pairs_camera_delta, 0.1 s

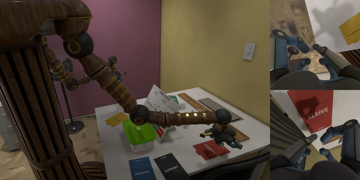R 536 327 967, 35 68 64, 63 -68 38, 15, tips 0 0 179, 34 0 132, 0 34 132, -35 0 132. L -193 -18 1560, 5 91 42, 76 24 -60, 15, tips 0 0 179, 35 0 132, 0 -34 132, -34 0 132. Base. Camera 814, -5 -91 -42

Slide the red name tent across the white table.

R: position x=-9 y=-2 z=+0 rotation rx=+0.0 ry=+5.9 rz=+5.0 grip=+1 thumb thumb_x=+0 thumb_y=+0 thumb_z=-1 index index_x=+0 index_y=+0 index_z=+0 middle middle_x=+0 middle_y=+0 middle_z=+0 ring ring_x=+0 ring_y=+0 ring_z=+0 | L: position x=+0 y=+0 z=+0 rotation rx=+0.0 ry=+0.0 rz=+0.1 grip=+1 index index_x=+0 index_y=+0 index_z=+0 middle middle_x=+0 middle_y=+0 middle_z=+0 ring ring_x=+0 ring_y=+0 ring_z=+0 | base forward=+0 left=+0 turn_left=+0.0
